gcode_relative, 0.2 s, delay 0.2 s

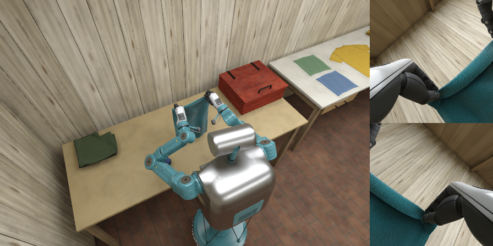R 509 -102 1300, 88 9 -47, 47 5 88, 0, tips 14 36 126, 17 52 126, 5 52 126. L 506 94 1296, 88 -9 -47, -47 5 -88, 0, tips 13 -35 125, 18 -49 125, 4 -50 127. Base. Camera -349 408 2299, 57 -24 -78, -43 -90 -4

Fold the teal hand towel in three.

T1 G91 G1 X22.4 Y0.1 Z-3.4 A-0.4 B0.6 C-0.1 S0.0
T2 G91 G1 X22.5 Y0.7 Z-2.0 A-0.4 B0.5 C0.0 S0.0
